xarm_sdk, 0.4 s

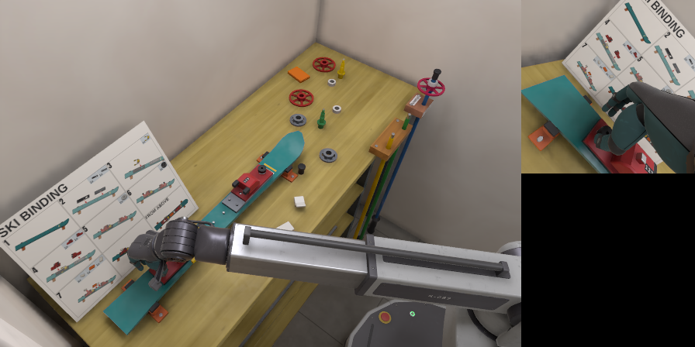R 859 198 81, 0 0 -100, 100 -8 0, 41, tips 13 16 123, 24 72 123, 7 72 123, -8 32 78, -18 32 70. Base. Camera 456 515 1019, 21 -58 -79, -94 -35 0
arm.set_servo_cartesian([858.9, 197.6, 80.9, -180.0, 0.3, 85.3])
arm.set_gripper_position(374)
arm.move_thumb(13.3, 15.6, 122.7)
arm.move_index(24.2, 71.5, 122.9)
arm.move_middle(6.6, 71.6, 123.1)
arm.move_ring(-8.5, 31.6, 77.9)
arm.move_little(-18.2, 32.5, 70.1)
base.move(0.0, 0.0, 0.0)

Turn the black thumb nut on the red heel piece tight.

arm.set_servo_cartesian([880.5, 177.8, 80.3, -180.1, 0.2, 85.3])
arm.set_gripper_position(282)
arm.move_thumb(16.2, 26.1, 121.8)
arm.move_index(24.2, 70.8, 122.9)
arm.move_ring(-8.4, 31.0, 76.7)
arm.move_little(-18.0, 32.6, 70.5)
